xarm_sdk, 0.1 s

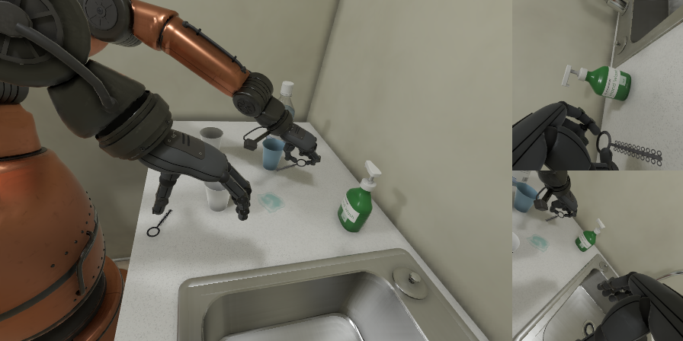R 461 -230 216, 0 0 -100, 100 0 0, 81, tips 13 -10 103, 18 89 104, 3 90 105, -11 90 102. L 723 2 98, 32 19 -93, -81 56 -17, 12, tips 14 -21 91, 15 -55 92, 5 -37 54, -8 -35 48. Camera 456 -447 443, 25 75 -61, 97 -22 12
right.set_servo_cartesian([460.7, -230.2, 216.4, -179.9, 0.0, 90.1])
right.set_gripper_position(850)
right.move_thumb(12.5, -10.3, 103.3)
right.move_index(17.8, 89.0, 104.3)
right.move_middle(3.3, 89.6, 105.3)
right.move_ring(-10.6, 89.9, 102.2)
left.set_servo_cartesian([722.8, 2.5, 98.4, -169.5, 19.4, -121.0])
left.set_gripper_position(130)
left.move_thumb(14.2, -21.1, 90.8)
left.move_index(14.8, -55.3, 92.4)
left.move_middle(5.4, -36.9, 54.4)
left.move_ring(-8.5, -34.7, 48.3)

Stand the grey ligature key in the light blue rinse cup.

right.set_servo_cartesian([460.6, -230.2, 216.5, -180.0, 0.0, 90.1])
left.set_servo_cartesian([720.6, 16.1, 114.6, -166.2, 25.2, -119.7])
left.set_gripper_position(0)
left.move_thumb(14.1, -22.4, 89.3)
left.move_index(15.7, -49.1, 89.9)
left.move_middle(5.4, -36.9, 54.3)
left.move_ring(-8.5, -34.8, 48.2)
